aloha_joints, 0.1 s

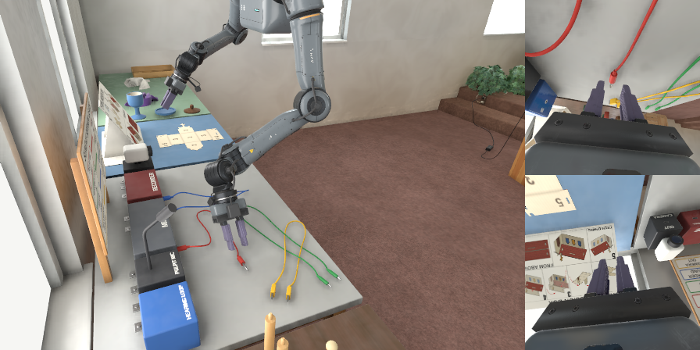R joints -23 50 -17 125 -15 -51 60, 376 -278 237, 57 6 -82, -9 100 1, 18. L joints -9 17 -11 75 49 -67 64, 306 480 53, -6 55 -83, -99 -11 0, 30. Torso joints 652. Base. Camera 534 1197 699, -34 -80 -49, -93 38 2
[-0.159, 0.292, -0.199, 1.316, 0.855, -1.171, 1.125, 0.32, -0.406, 0.873, -0.303, 2.181, -0.270, -0.898, 1.054, 0.19, 0.652, 0.000, 0.000, 0.000]

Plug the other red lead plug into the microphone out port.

[-0.153, 0.277, -0.172, 1.281, 0.819, -1.138, 1.138, 0.32, -0.406, 0.873, -0.303, 2.182, -0.269, -0.898, 1.054, 0.19, 0.652, 0.000, 0.000, 0.000]
